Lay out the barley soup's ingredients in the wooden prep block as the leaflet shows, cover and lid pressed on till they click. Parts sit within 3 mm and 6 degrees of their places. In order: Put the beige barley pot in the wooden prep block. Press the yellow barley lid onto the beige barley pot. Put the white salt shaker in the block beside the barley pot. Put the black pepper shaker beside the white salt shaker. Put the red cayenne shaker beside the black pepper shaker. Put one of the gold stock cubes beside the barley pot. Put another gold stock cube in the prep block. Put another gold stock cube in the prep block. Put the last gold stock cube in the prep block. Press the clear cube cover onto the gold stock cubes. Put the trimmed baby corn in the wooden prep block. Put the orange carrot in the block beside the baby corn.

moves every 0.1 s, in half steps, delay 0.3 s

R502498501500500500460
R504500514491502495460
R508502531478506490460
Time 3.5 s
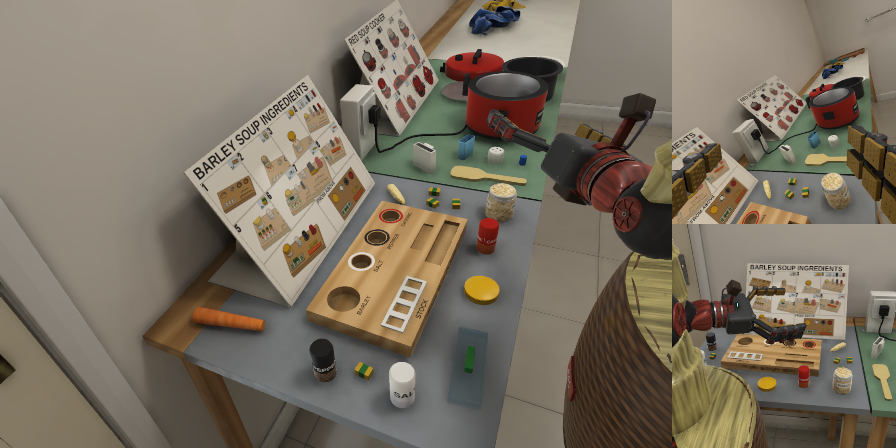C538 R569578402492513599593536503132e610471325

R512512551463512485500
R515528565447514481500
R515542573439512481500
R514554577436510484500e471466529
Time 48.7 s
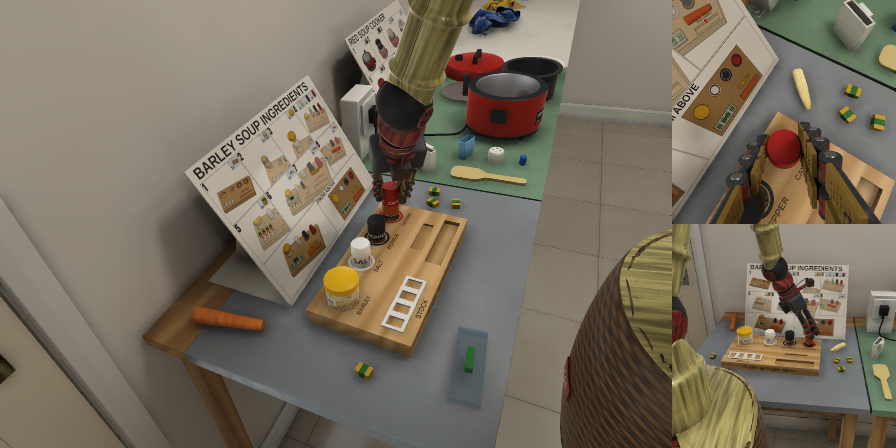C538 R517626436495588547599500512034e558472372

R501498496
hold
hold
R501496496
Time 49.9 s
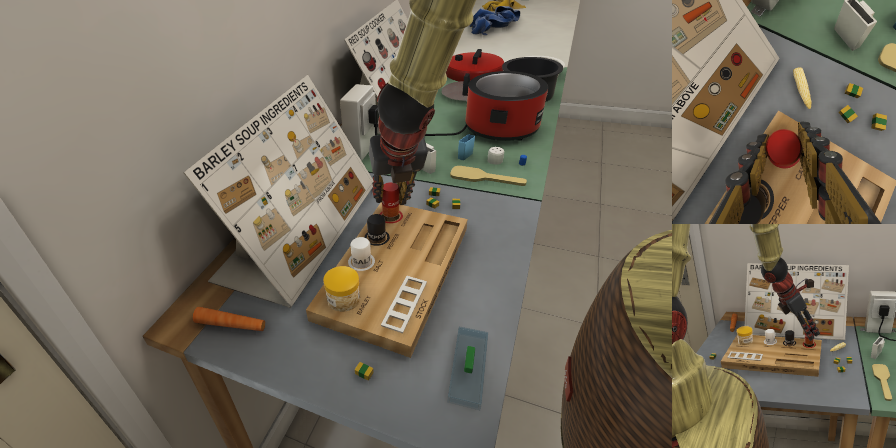C538 R517626436494588547599500512034e558472372

R502508499
R501508498
R501508498
R501508496
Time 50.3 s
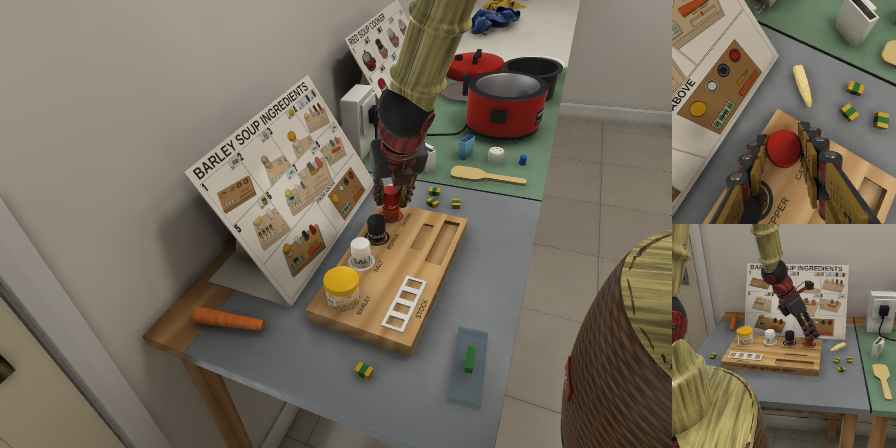C538 R517628436494588547599500512034e557474373

R503508497
R503508497
R501508498
R501508498
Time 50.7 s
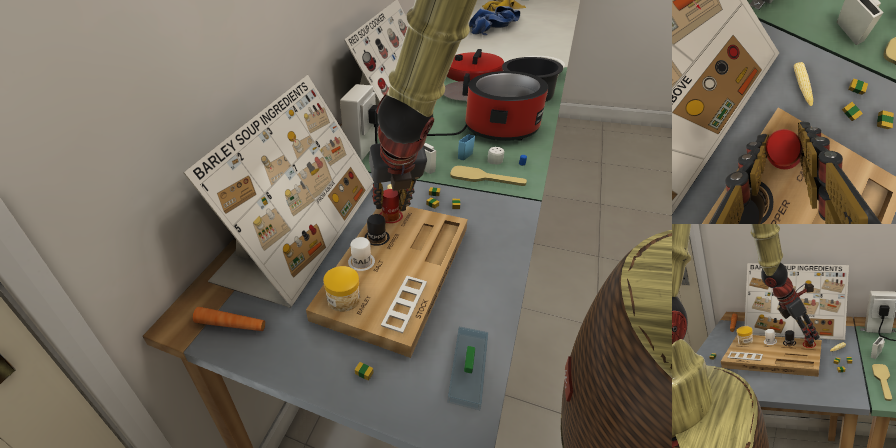C538 R517631436494588547599500512034e556475374

R502508499
R502508499
R503508497
R503510497
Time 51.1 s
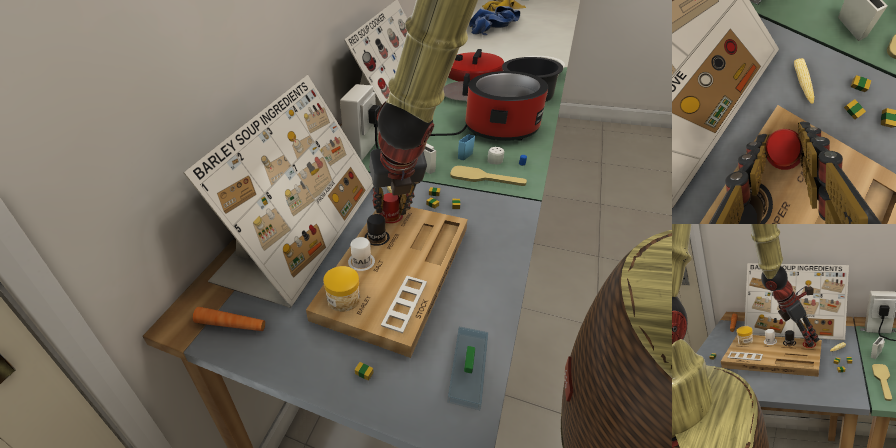C538 R517633436494588547599500512034e555477374

R502498499
hold
R502498499
hold
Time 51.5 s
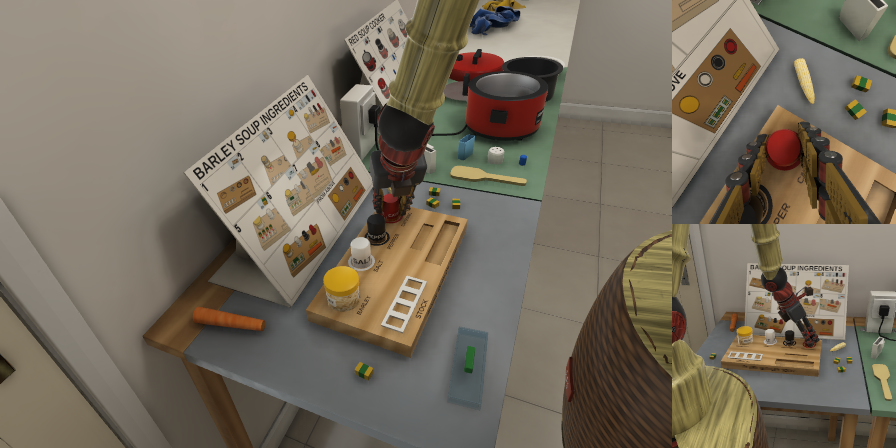C538 R517633436494588548599500512034e555478375

hold
hold
R503498497500500500518
hold
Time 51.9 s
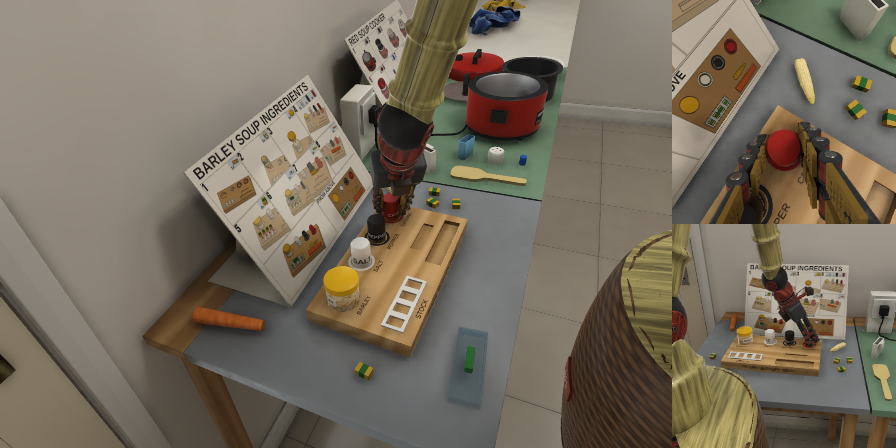C538 R517633436494588547599500512034e555478375

hold
hold
hold
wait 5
R501482498
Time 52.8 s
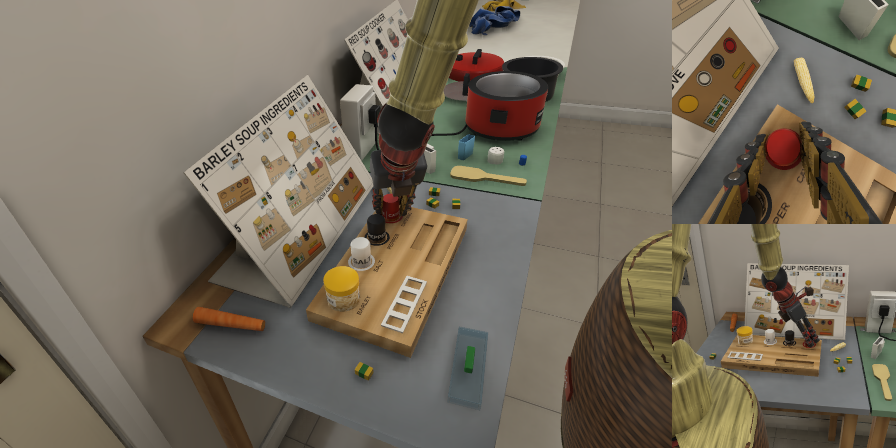C538 R517633436494588547599500512040e555478375

R501456498
R499426489499502502500
R498406477498504501500
R491414445495508505492
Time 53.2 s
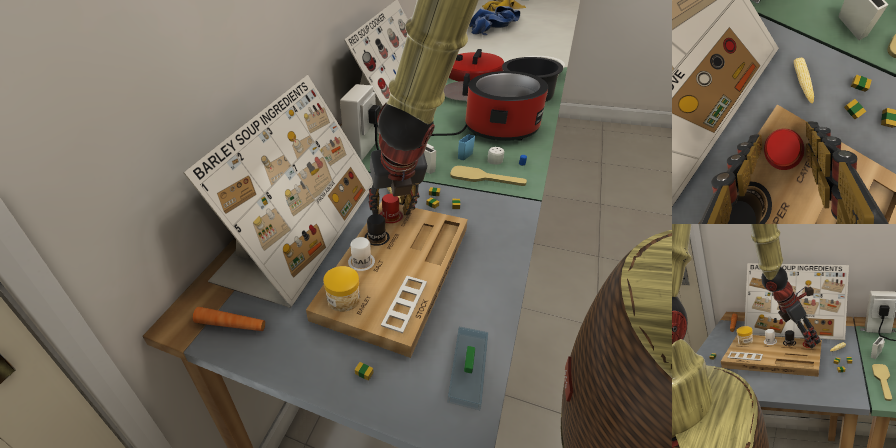C538 R517633436494588547599500512052e555477374

R480448403493514509500
R474480374495520511500
R472494363499524512500
R472498363501526517500
